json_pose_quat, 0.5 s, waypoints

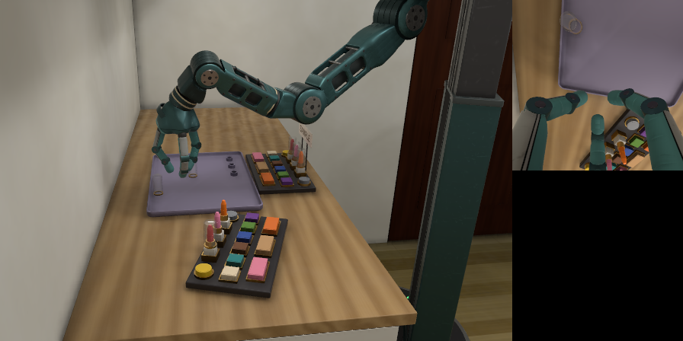R 535 367 112, 0 0 -100, -99 -12 0, 32, tips 0 -24 153, 21 12 153, -21 12 153. Base. Camera 90 1280 510, 25 -89 -37, -96 -28 2
{"arm": {"position": [0.535, 0.367, 0.112], "rotation": [0.002, 0.749, -0.662, 0.000], "gripper": 0.032, "thumb": [0.000, -0.024, 0.153], "index": [0.021, 0.012, 0.153], "middle": [-0.021, 0.012, 0.153]}, "base": [0.000, 0.000, 0.000]}

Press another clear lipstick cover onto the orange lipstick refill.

{"arm": {"position": [0.628, 0.311, 0.090], "rotation": [0.001, 0.803, -0.596, 0.001]}}
